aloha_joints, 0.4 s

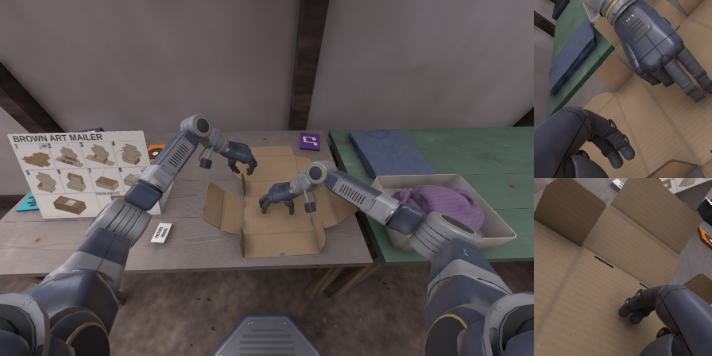R joints 34 60 -87 77 88 -59 -50, 493 -38 16, 1 1 -100, 12 99 1, 86, tips 15 -4 124, 24 96 125, 6 97 125, -10 40 66, -21 39 60. L joints 22 63 -54 57 77 -77 -68, 610 91 104, 17 1 -99, -6 100 0, 24, tips 15 -28 124, 24 -67 125, 6 -67 125, -10 -40 65, -21 -39 58. Torso joints 563. Base. Head 0 48. Camera 109 1 622, 67 0 -74, 0 -100 0
[0.388, 1.103, -0.940, 1.000, 1.349, -1.351, -1.192, 0.25, 0.015, -0.028, 0.124, 0.024, -0.067, 0.125, 0.006, -0.067, 0.125, -0.010, -0.040, 0.065, -0.021, -0.039, 0.058, 0.597, 1.049, -1.515, 1.335, 1.537, -1.023, -0.869, 0.89, 0.015, -0.004, 0.124, 0.024, 0.096, 0.125, 0.006, 0.097, 0.125, -0.010, 0.040, 0.066, -0.021, 0.039, 0.060, 0.563, 0.000, 0.000, 0.000, 0.000, 0.839]

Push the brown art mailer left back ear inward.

[0.375, 1.051, -0.945, 0.953, 1.329, -1.300, -1.252, 0.32, 0.015, -0.024, 0.124, 0.024, -0.069, 0.126, 0.006, -0.069, 0.125, -0.010, -0.040, 0.066, -0.021, -0.039, 0.059, 0.595, 1.031, -1.530, 1.306, 1.534, -1.025, -0.898, 0.74, 0.013, 0.000, 0.125, 0.024, 0.096, 0.125, 0.007, 0.091, 0.126, -0.010, 0.040, 0.065, -0.022, 0.039, 0.059, 0.562, 0.000, 0.000, 0.000, -0.002, 0.838]
